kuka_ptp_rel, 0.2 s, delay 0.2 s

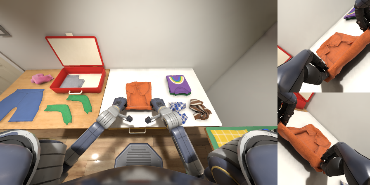R joints -21 -18 2 121 -5 -52 7, 402 -98 837, 25 6 -97, 94 24 25, 0, tips 15 46 122, 20 59 126, 3 54 125, -13 48 122, -28 51 109. L joints -78 -26 43 120 -9 -54 34, 409 99 835, 25 -6 -97, -94 23 -26, 0, tips 15 -38 124, 22 -52 126, 4 -50 125, -13 -47 121, -28 -49 109. Torso joints 579. Base. Head 0 54. Camera 105 0 1430, 58 0 -81, 0 -100 0

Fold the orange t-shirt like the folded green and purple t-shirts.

R: PTP_REL {A1 0.60, A2 -5.07, A3 -1.38, A4 -1.42, A5 -2.30, A6 7.75, A7 1.99}
L: PTP_REL {A1 4.19, A2 -2.85, A3 -7.27, A4 -1.38, A5 -7.63, A6 4.92, A7 6.67}
